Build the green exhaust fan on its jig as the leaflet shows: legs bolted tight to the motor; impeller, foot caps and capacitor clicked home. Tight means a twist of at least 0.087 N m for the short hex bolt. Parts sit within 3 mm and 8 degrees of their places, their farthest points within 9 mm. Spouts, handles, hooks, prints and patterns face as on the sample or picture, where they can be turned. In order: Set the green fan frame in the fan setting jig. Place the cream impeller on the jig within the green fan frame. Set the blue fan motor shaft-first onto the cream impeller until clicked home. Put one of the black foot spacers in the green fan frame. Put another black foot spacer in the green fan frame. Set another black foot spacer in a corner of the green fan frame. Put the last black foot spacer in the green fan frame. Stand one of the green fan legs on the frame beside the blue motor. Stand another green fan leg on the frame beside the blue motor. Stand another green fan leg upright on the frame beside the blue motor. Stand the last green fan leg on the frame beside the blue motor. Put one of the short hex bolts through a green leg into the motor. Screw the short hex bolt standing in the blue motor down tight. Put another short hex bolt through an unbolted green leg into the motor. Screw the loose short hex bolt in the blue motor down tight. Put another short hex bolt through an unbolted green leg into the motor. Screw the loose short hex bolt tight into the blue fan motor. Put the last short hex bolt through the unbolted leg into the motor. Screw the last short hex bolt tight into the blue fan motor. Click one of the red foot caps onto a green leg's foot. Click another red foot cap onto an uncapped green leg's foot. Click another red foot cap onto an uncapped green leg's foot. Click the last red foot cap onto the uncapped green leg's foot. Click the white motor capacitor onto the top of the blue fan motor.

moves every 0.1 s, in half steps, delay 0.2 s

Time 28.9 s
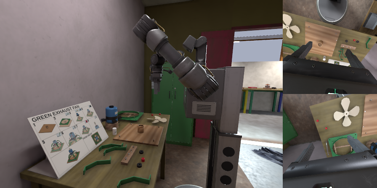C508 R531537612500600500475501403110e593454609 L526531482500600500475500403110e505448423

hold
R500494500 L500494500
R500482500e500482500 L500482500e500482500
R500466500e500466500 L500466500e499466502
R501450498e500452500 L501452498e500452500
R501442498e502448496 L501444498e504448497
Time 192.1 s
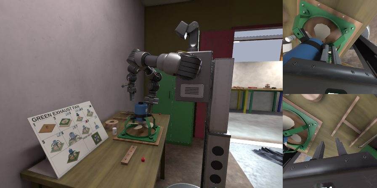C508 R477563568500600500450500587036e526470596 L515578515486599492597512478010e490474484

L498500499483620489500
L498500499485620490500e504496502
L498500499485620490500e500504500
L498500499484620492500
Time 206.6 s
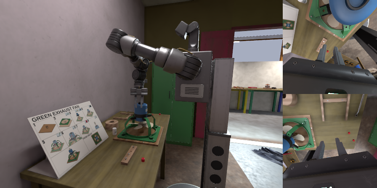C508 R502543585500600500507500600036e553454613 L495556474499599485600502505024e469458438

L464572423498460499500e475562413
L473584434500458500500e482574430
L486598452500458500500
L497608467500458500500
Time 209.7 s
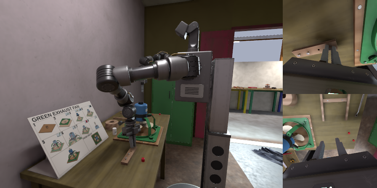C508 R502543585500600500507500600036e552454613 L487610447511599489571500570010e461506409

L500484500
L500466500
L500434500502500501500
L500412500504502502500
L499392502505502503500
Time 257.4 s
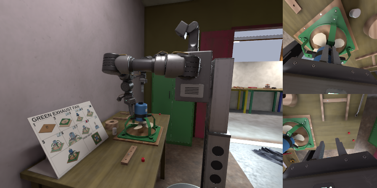C508 R502543585500600500507500600036e552454613 L482575496514599507451501587010e461487435

L500506500
L498508499
L501512498
L501516498
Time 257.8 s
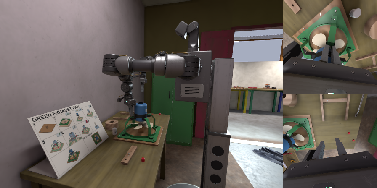C508 R502543585500600500507500600036e552454613 L482576496514599507451501587010e461489435

L500500500
hold
hold
hold
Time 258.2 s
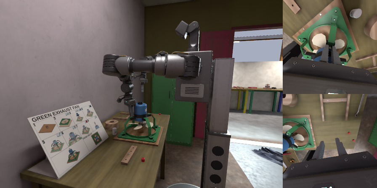C508 R502543585500600500507500600036e552454613 L482577496514599507451500587010e461489435

hold
hold
hold
L499500497
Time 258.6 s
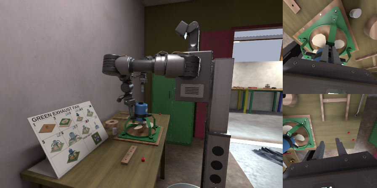C508 R502543585500600500507500600036e552454613 L482577496514599507451501587010e461489435

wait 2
L501500498
hold
L503500499
hold
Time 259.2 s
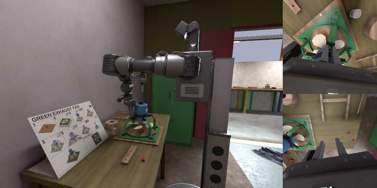C508 R502543585500600500507500600036e552454613 L482577496514599507451501587010e461489434

L502500501
L499502502
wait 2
L498502499
hold
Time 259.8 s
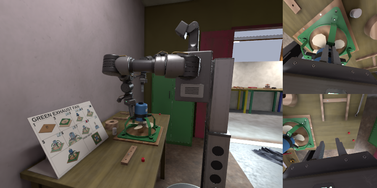C508 R502543585500600500507500600036e552454613 L482577496514599507451501587010e461489435

hold
L499506497
L499512497
L499516497
L500500500
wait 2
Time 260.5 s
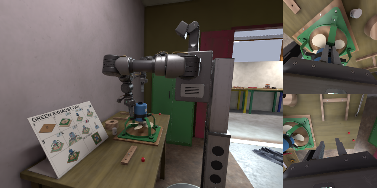C508 R502543585500600500507500600036e552454613 L482578496514599507451500587010e461490434

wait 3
L498500499
hold
L496500498500498500500
L497502496
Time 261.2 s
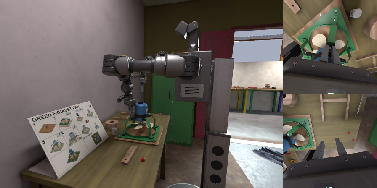C508 R502543585500600500507500600036e552454613 L482577496514599507451501587010e461489435

hold
L502502496
L504502497
L504502500
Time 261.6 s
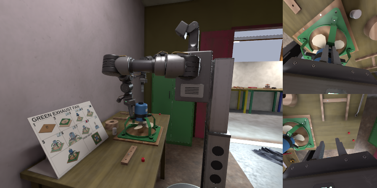C508 R502543585500600500507500600036e552454613 L481577496514599507450500587010e461489434

L504502502
L503502504
L500502504
L499502502
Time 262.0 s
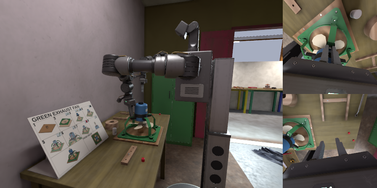C508 R502543585500600500507500600036e552454613 L482577496513599507450500587010e461489434

L497502501
L498502499
L501504498
L501508498
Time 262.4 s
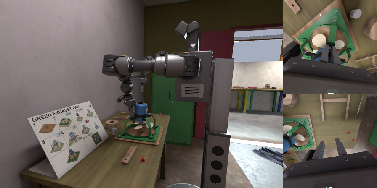C508 R502543585500600500507500600036e552454613 L481577496514599507450501587010e461489434

L501514498
L500500500
hold
L500500500
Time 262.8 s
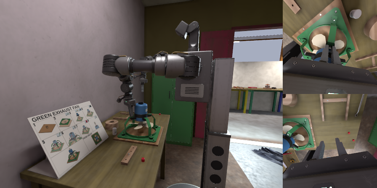C508 R502543585500600500507500600036e552454613 L481577496513599507450500587010e461490434

hold
hold
hold
hold
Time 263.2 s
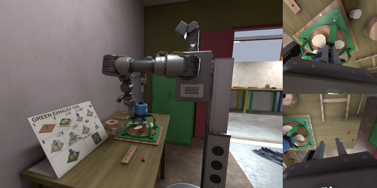C508 R502543585500600500507500600036e552454613 L481577496514599507450501587010e461490434

hold
L499500502498502499500
hold
L499500497
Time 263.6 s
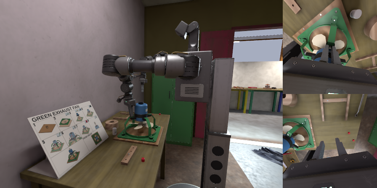C508 R502543585500600500507500600036e552454613 L481577496514599507451501587010e461490434

L502500496
L504502497
L504502500
L505502503
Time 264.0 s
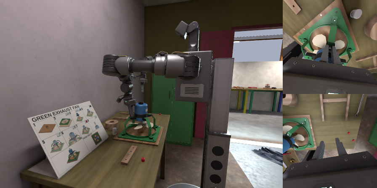C508 R502543585500600500507500600036e552454613 L481577496514599506451501587010e461489435

L503502504
L500502504
L496502503
L496502500
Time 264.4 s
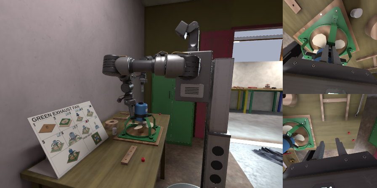C508 R502543585500600500507500600036e552454613 L482577496514599506451501587010e461490435

hold
L499502497
L499506497
L499510497
L501514498
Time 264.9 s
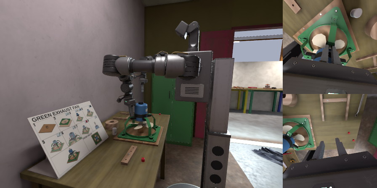C508 R502543585500600500507500600036e552454613 L482577496514599506451501587010e461490435

L501516498
L498500499
hold
hold
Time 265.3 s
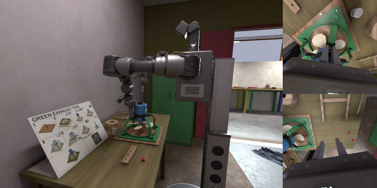C508 R502543585500600500507500600036e552454613 L482578496514599507451501587010e461491435

hold
hold
hold
L501496498507542504500
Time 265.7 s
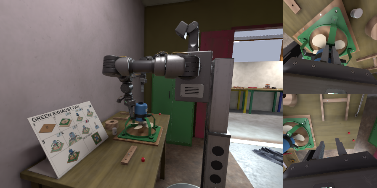C508 R502543585500600500507500600036e552454613 L482578496514599506451502587009e461490435

L501498498512582506500
L501500498516606508500
L500500500514608507500
L500500500514610507500e503478508
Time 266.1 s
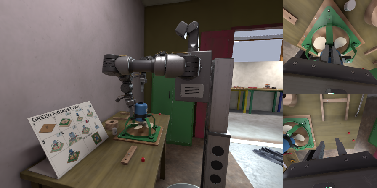C508 R502543585500600500507500600036e552454613 L482577496514599507484496599009e461489435

L500500500516610508500
L500500500517608507500
L501500498515606506500e503474506
L500500500514608507500
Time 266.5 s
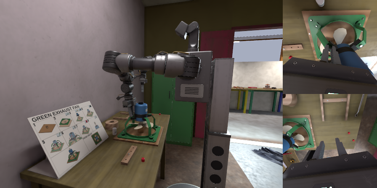C508 R502543585500600500507500600036e552454613 L482577496513599506549488586009e462485436

L498498499516610508500
L500498500516608508500
L500500500516608508500
L500500500514610507500
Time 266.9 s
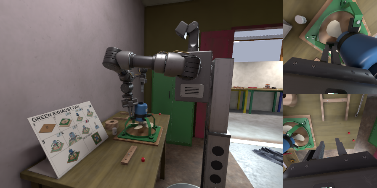C508 R502543585500600500507500600036e552454613 L482577496514599507597485520009e463481438

L500500500514608507500
L500500500514610507500e507474513
L500500500516608508500
L500500500517610507500
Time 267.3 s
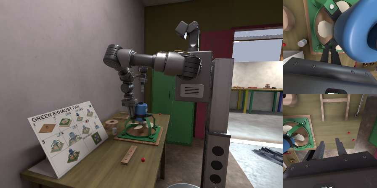C508 R502543585500600500507500600036e552454613 L482577496514599506585492448009e463477439

L500500500515608506500
L498500499514608507500
L500498500514594507507
L500498500504522502500e504488505
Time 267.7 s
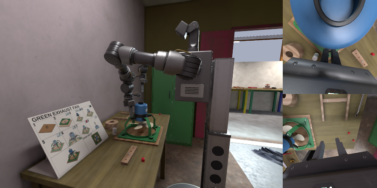C508 R502543585500600500507500600036e552454613 L482578496514599506526502404009e465473441

L499498502491440495500
L498498499484392492500
L498498499484382492500
L499498497483380493500
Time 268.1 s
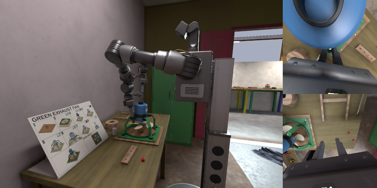C508 R502543585500600500507500600036e552454613 L482577496514599506526502404016e465471442

L500498500483380493500
L502498501484380492500
L502500501484380492500e494520490
L500500500482380491500
